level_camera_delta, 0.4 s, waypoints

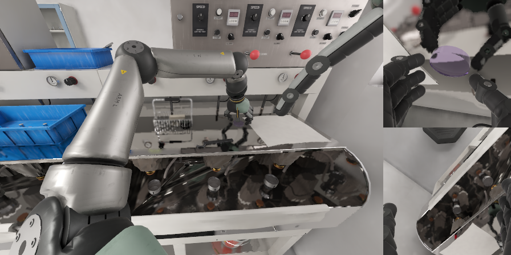R 184 64 124, 0 100 0, -75 0 67, 126, tips 0 -75 145, 23 74 147, 0 74 147, -23 74 147. L 234 322 587, 32 86 40, -92 18 35, 55, tips 0 37 145, 23 -36 146, 0 -35 147, -23 -36 146. Camera 349, 0 54 84, 100 0 0

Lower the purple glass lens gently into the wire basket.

R499500499500500500500 L499504500500500500486t500493500i500508500m500507500r500510500
